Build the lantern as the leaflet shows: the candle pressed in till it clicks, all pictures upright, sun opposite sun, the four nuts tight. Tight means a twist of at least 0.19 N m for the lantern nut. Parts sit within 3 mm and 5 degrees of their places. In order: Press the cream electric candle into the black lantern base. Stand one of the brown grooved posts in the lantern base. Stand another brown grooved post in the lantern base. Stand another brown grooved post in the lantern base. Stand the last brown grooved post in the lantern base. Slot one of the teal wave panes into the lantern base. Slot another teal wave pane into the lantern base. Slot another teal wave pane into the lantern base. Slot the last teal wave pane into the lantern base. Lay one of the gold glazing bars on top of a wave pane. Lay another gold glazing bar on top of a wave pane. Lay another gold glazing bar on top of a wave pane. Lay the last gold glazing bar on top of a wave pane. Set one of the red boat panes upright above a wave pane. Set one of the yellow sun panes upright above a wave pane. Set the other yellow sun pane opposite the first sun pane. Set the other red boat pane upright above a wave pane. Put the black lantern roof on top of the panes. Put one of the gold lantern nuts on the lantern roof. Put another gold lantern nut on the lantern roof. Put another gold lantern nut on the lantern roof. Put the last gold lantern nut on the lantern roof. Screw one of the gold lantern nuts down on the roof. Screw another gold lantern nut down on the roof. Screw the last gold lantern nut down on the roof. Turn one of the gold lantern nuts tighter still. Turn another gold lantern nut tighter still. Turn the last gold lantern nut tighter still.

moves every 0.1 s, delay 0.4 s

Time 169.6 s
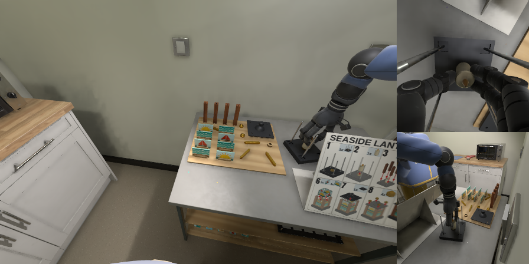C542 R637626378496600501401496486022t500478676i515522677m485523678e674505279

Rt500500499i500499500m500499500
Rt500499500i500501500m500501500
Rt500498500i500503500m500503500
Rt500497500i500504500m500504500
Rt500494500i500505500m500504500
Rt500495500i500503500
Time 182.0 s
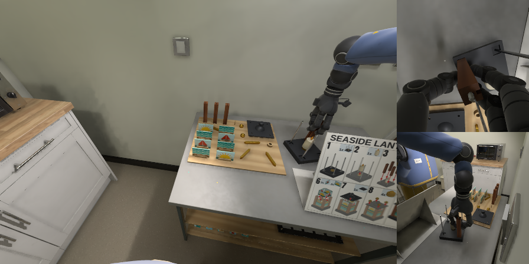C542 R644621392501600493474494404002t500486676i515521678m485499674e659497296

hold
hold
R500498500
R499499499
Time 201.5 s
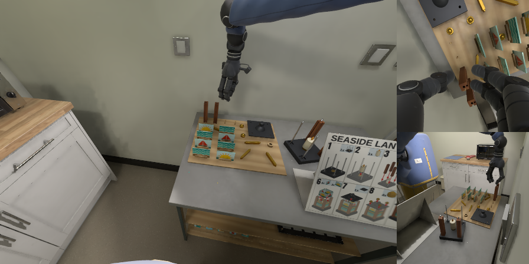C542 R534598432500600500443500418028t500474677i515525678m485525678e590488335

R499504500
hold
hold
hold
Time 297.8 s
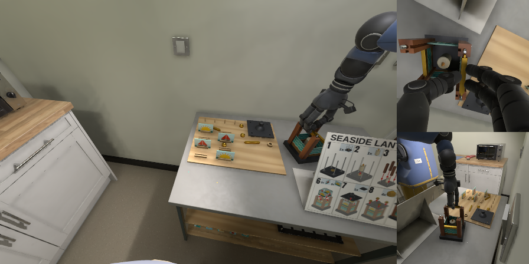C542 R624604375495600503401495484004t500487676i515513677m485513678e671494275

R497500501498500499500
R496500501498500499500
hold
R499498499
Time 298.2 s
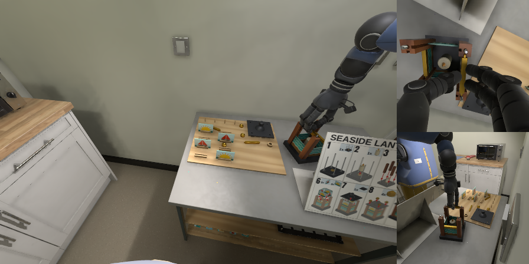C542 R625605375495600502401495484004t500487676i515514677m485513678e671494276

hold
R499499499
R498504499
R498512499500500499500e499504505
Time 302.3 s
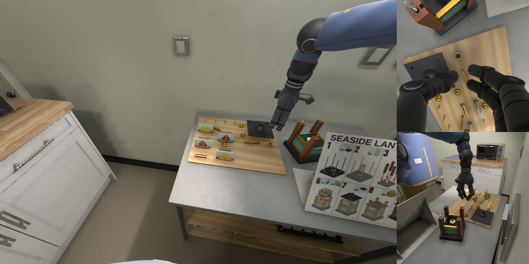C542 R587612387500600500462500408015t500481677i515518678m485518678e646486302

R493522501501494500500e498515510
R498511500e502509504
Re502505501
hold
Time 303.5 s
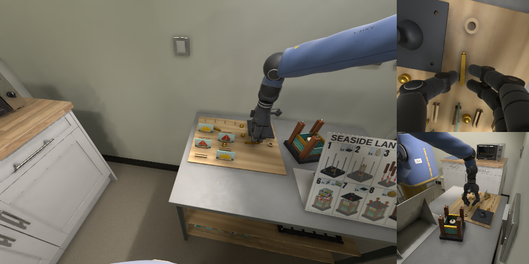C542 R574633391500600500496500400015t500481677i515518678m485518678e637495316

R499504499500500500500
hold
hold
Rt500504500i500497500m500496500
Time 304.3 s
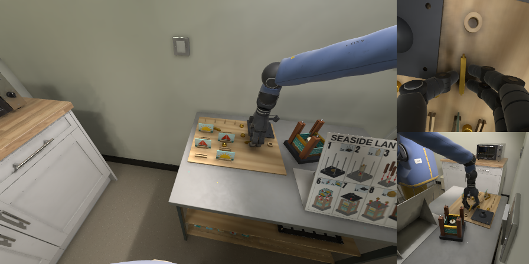C542 R574640391500600501496501400012t500482676i515517678m485516678e637500318

Rt500503498i500498499m500496498
Rt500511495i500493497m500491496
Rt500518492i500489494m500487494
Rt500520491i500487494m500486494
R499493499t500518492
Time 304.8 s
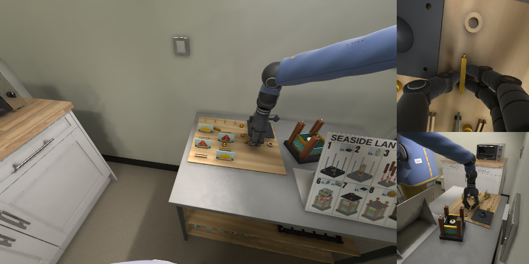C542 R574640391500600501496501400007t500484677i515514679m485513679e638500318

R499485499e499491497
R500472499
R503462499
R511450500500499500500
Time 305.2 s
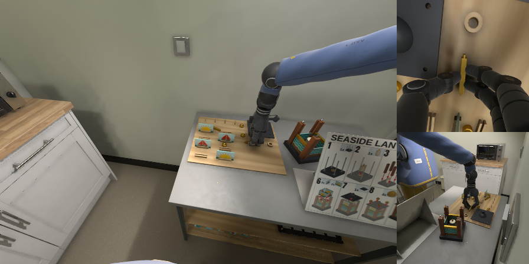C542 R574640390500600501496501400004t500486676i515513677m485512678e638500318

R520443500499498500500e506469476
R529442500499497500500e507468473
R537447499499497499500e511476473
R545454499498496499500e521492475
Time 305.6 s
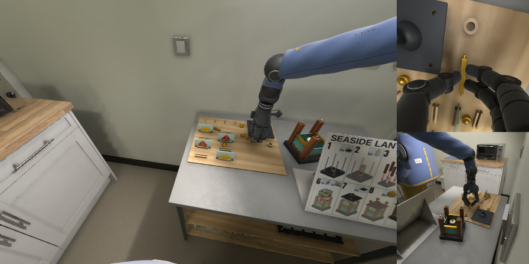C542 R576629390500600501496501400004t500486676i515513677m485512678e639491312

R551460499498495499500e521497477
R557468499498495500500e516494478
R559474499498495499500e511492480
R561484498498494499500e511496484
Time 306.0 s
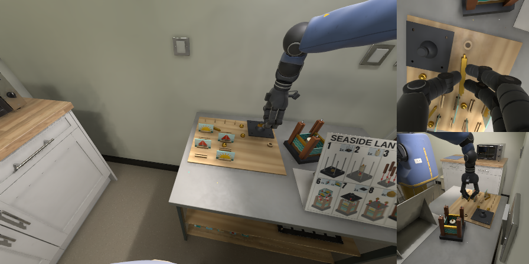C542 R589606390500600500500500400004t500486676i515513677m485512678e645481300

R560494499498494499500e510501489
R552509499499496499500e510508495
R538519499499497499500
R521520499
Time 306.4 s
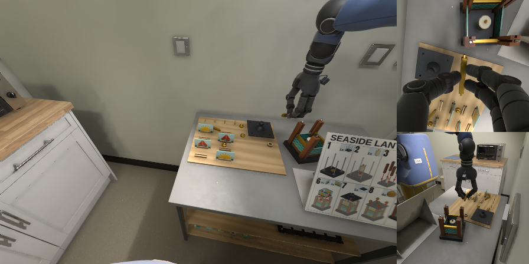C542 R613593390499600498508498400004t500486676i515513677m485512678e651478290

R508515499500499499500
R500507499
hold
hold
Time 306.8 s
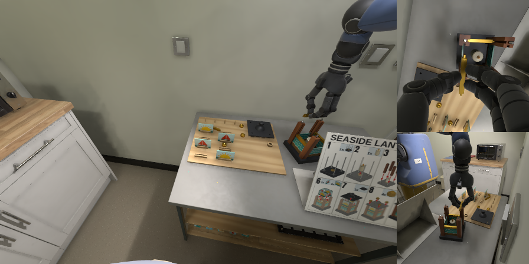C542 R634599389499600496514496401004t500486676i515513677m485512678e654481288

hold
R499501500500499502500
R499504500499498505500e510516502
R499505499e512520502
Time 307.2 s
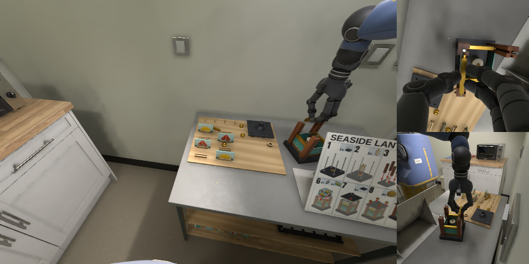C542 R634601389500600496514496401004t500486676i515513677m485512678e655482288

R499504499500500502500e509516502
R498500501e504510503
hold
R498499500
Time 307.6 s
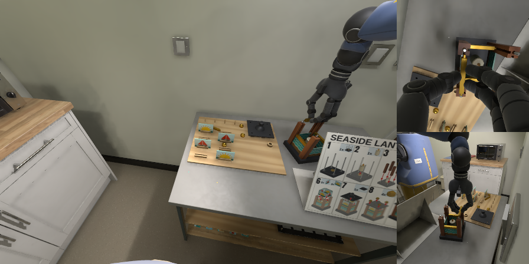C542 R634603389496600495516496401004t500486676i515513677m485512678e658487288

R499499498
R499499497
R499498496
R500499499
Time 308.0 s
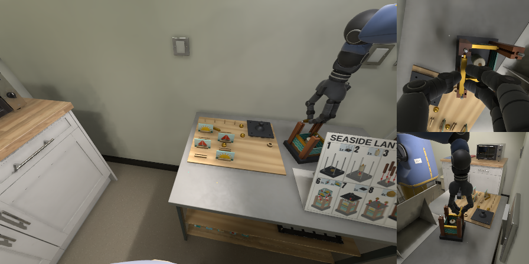C542 R634604390495600495516496401004t500486676i515513677m485512678e659489289

R501499501
R500500501500500499500
R499500500500500497500
R499500501i500486494
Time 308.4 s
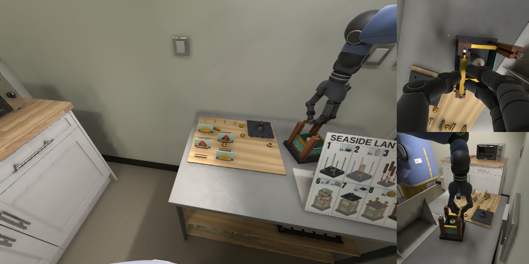C542 R634604389495600496516496401004t500486676i515513677m485512678e660489288

hold
hold
R499500498
R499500497500500499500
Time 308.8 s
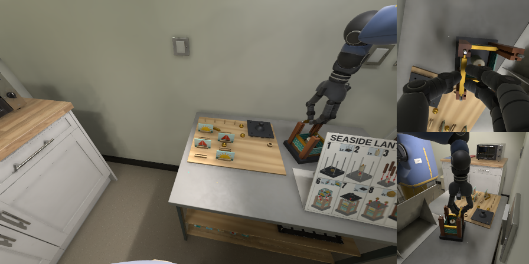C542 R635604390497600496516496401004t500486676i515513677m485512678e659489289

R499500496
R498500498501500498500
R497501500501500497500
hold
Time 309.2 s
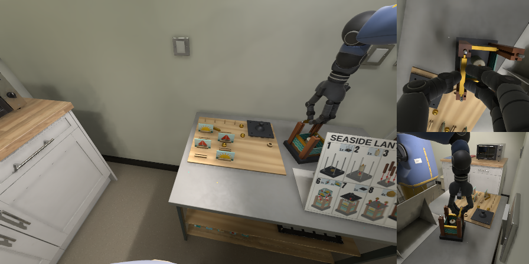C542 R635605389497600495516496401004t500486676i515513677m485512678e659489289

hold
hold
R499505499
R499512499
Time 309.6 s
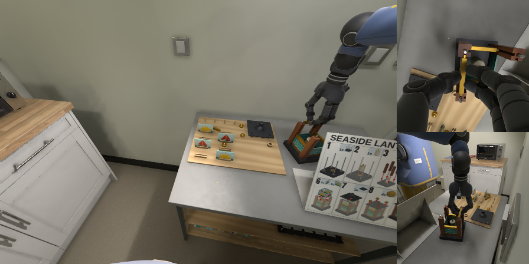C542 R634605389500600496516496401004t500486676i515513677m485512678e658488289

R498522499
R498528500
R499528500
R499521499e501513508
R498514499
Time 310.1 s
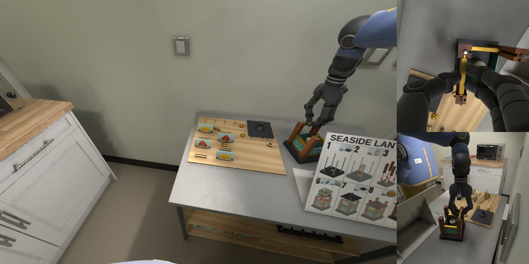C542 R634609389500600496515496401004t500486676i515513677m485512678e659491291

R498508499
R499503499
hold
R499499499
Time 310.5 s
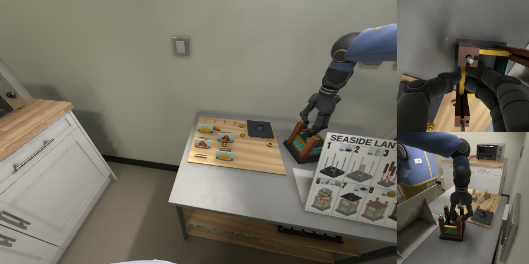C542 R634621389500600496516496401004t500486676i515513677m485512678e660496293

hold
hold
hold
Rt500508497i500492497m500493497
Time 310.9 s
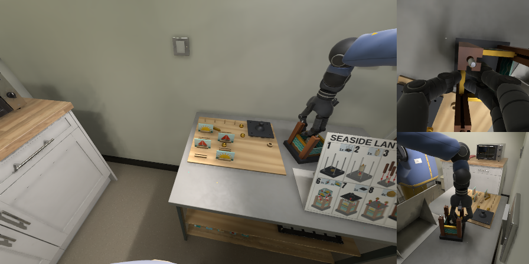C542 R634622389500600496516496401004t500486676i515513677m485512678e661497293

Rt500499500i500499500m500499500
Rt500499500i500502500m500501500
Rt500498500i500503500m500503500
Rt500498500i500503500
Rm500502500
Rm500502500
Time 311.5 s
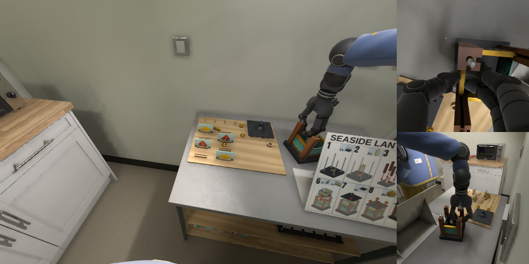C542 R634622389500600496516496401008t500484676i515515678m485514678e661497293

Ri500501500m500502500
R499495500t500499500m500502500
R499489500
R499478499i500501500
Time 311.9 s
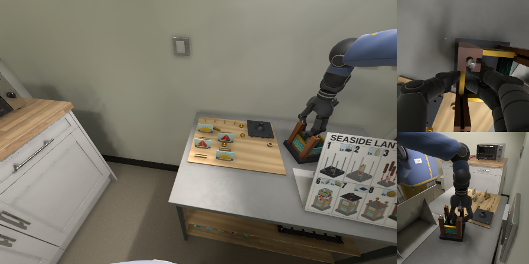C542 R634622389500600496516496401012t500482676i515517678m485516678e661497293

R498466499
R498457500499501499500t500499500
R498454500e489478497
R490458502500507499500e488480499
R478465505500519499500
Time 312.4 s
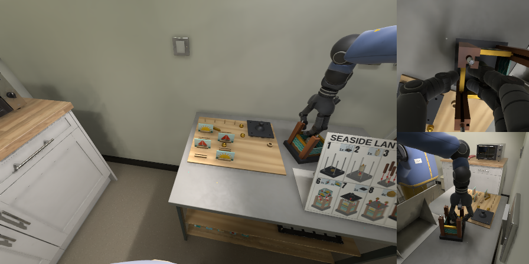C542 R634616389500600496516496401014t500481676i515518678m485518678e660493291

R465474509500530499500
R457483512500538498500
R454490512500542498500
R452494512501543498500e484508524
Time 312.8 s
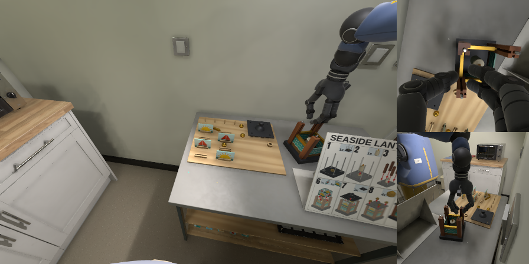C542 R632599390501600496508496400015t500480676i515518678m485518678e656485290

R452496512501543498500e484508523
R451498512501543499500e483511525
R452501512501544499500e483514526
R453502512501544499500e482514526
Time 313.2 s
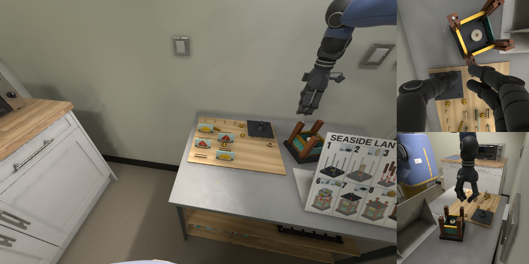C542 R615593395501600497454497411015t500480676i515518678m485518678e650486298

R453504512501543499500e481515526
R452505512501543499500e480516526
R451507511501543499500e478518527
R452507512501544499500e478518526
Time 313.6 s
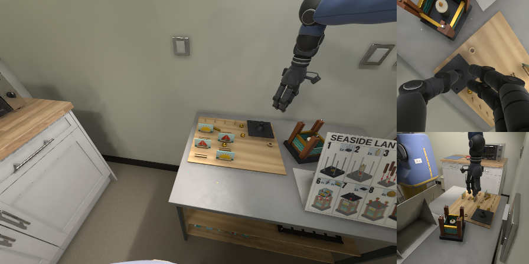C542 R595593400501600498410500456015t500480676i515518678m485518678e643490308

R452510512501544500500e477520526
R452511512501543500500e475520526
R453513512502543499500e473522526
R454514511502542499500e471516523
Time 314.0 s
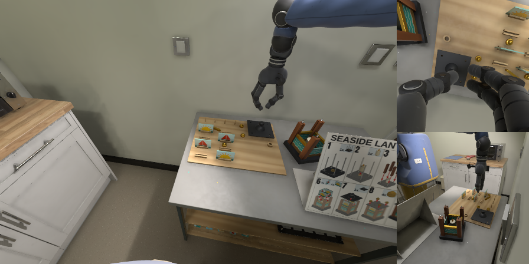C542 R575596405501600498401502517015t500480676i515518678m485518678e633496319

R455517511501541500500e468508520
R454520511501541500500e468514521
R452527512502543500500e469527524
R455534511502541500500e470528522
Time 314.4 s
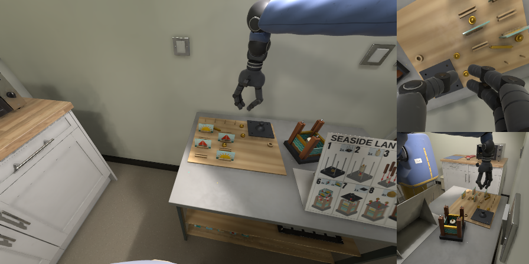C542 R554602411501600499436501577015t500480676i515518678m485518678e622503329

R464536509502532500500e470512515
R477532505501521500500e476502509
R489522501501510501500e489503505
R496513499501504501500
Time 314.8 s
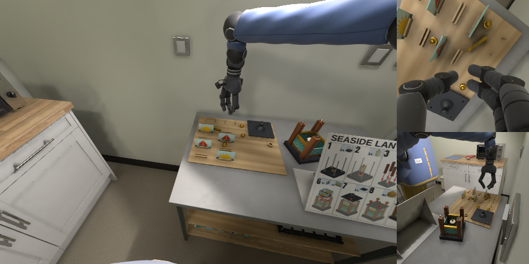C542 R537611416501600500484500599015t500480676i515518678m485518678e608510338

R500506499
hold
hold
hold
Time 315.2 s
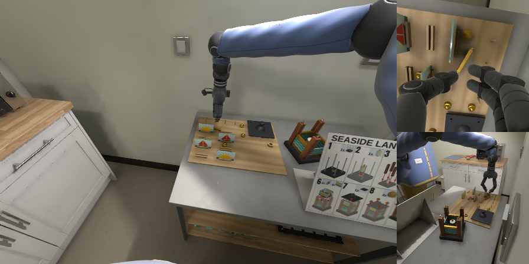C542 R529623418501600500511500599015t500480676i515518678m485518678e601511341

R498503499t500494500i500506500m500506500
R498509500
R498518500
R498524500
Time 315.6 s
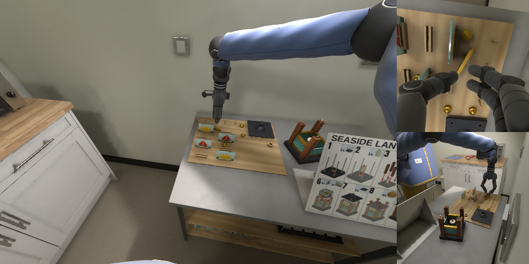C542 R529625418500600501511499599016t500480676i515518678m485518678e602511341

R498526500m500501500
R499524500e497516505
R499518499
R499512498
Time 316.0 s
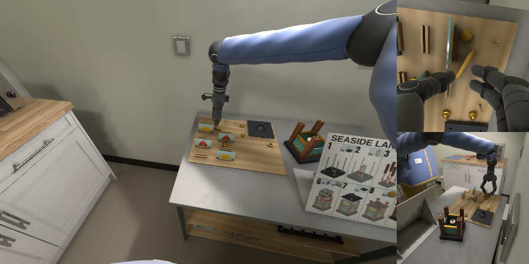C542 R529633419500600500511500599027t500474676i515524678m485524678e601516342

R499505499
hold
hold
hold
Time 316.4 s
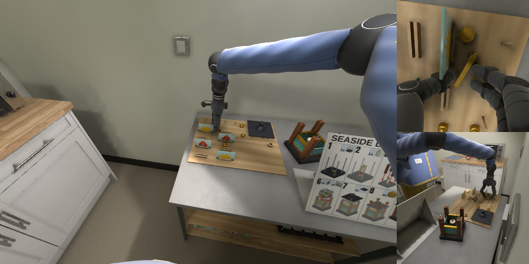C542 R529640419500600500511500599027t500474676i515524678m485524678e601521344

Rt500503500i500496500m500496500
Rt500504500m500495500
Rt500504500i500496500
Rt500504500i500496500m500495500
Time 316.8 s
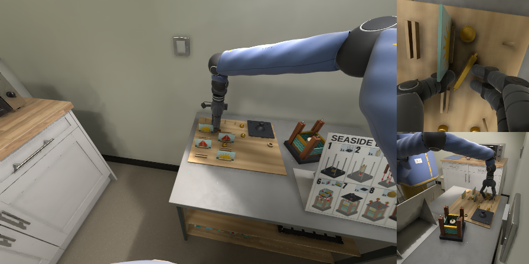C542 R529640419500600501511499599027t500474676i515524678m485524678e601521344

Rt500504500i500496500m500495500
Rt500504500i500495500m500495500
Rt500504500i500495500m500495500
Rt500504500i500495500m500495500
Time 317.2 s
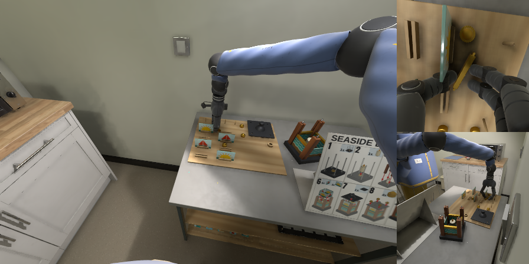C542 R529640419500600501511499599018t500479676i515520678m485519678e601521344

Rt500505500i500495500m500495500
Rt500499500i500499500m500495500
Rt500506497i500495498m500495498
Rt500514494i500490495m500491495
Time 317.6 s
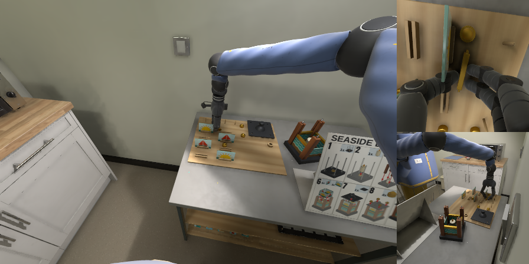C542 R529640419500600501511499599009t500483677i515515678m485513678e601521344

R499498499t500520491i500486494m500487494
R499493499m500487494
R499486499i500486494m500486494
R500477499
